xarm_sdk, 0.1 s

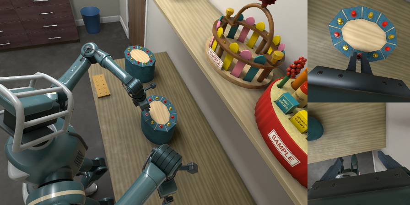R 385 -288 413, 0 0 -100, 0 -100 0, 110. L 497 151 215, 33 1 -94, 4 -100 0, 13. Base. Camera 263 -437 1080, 26 56 -79, 94 -33 7
right.set_servo_cartesian([384.9, -288.0, 412.9, 180.0, 0.0, 0.0])
right.set_gripper_position(850)
left.set_servo_cartesian([497.5, 150.8, 214.7, -179.9, -19.3, 2.1])
left.set_gripper_position(104)
base.move(0.0, 0.0, 0.0)

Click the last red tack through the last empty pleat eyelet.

right.set_servo_cartesian([384.9, -287.8, 413.0, 180.0, 0.0, 0.0])
left.set_servo_cartesian([500.9, 143.4, 207.7, -179.9, -19.4, 0.3])
left.set_gripper_position(0)
